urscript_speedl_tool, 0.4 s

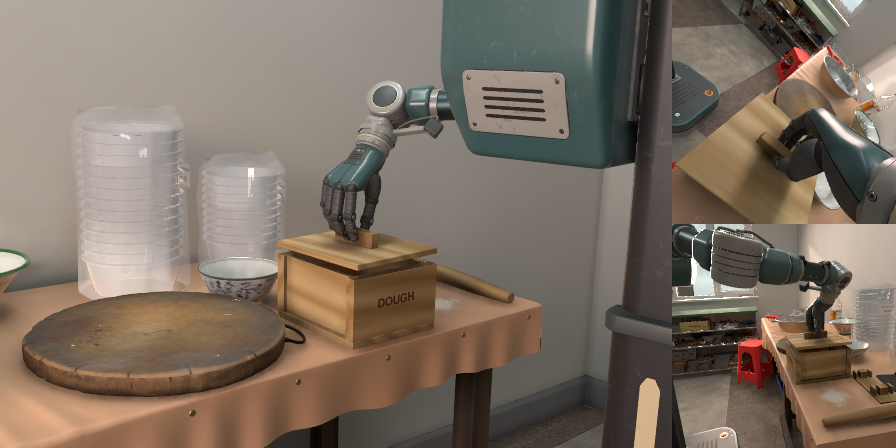R 41 290 1319, 1 100 0, -64 1 -77, 13, tips 15 31 124, 21 61 125, 4 59 125, -13 56 122, -28 57 109. Base. Camera 446, 0 21 98, 100 -2 0

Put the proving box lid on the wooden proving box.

speedl(in_tool([0.000, -0.002, 0.023, -0.01, -0.01, 0.07]), a=5)
rq_move(254)
set_thumb([0.000, 0.000, 0.000])
set_index([0.000, 0.000, 0.000])
set_middle([0.000, 0.000, 0.000])
set_ring([0.000, 0.000, 0.000])
set_little([0.000, 0.000, 0.000])
set_base([0.000, 0.000, 0.000])
